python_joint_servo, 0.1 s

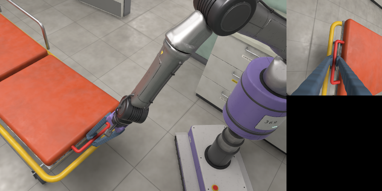R joints 74 57 99 -75 19 40, 138 -854 812, -22 -39 -89, -64 -64 43, 11. Torso joints 262. Camera 717 -763 1871, -62 12 -78, 8 99 9
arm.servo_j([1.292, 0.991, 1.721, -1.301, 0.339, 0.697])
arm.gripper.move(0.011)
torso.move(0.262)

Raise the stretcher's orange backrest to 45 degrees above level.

arm.servo_j([1.299, 0.902, 1.744, -1.187, 0.359, 0.559])
arm.gripper.move(0.000)
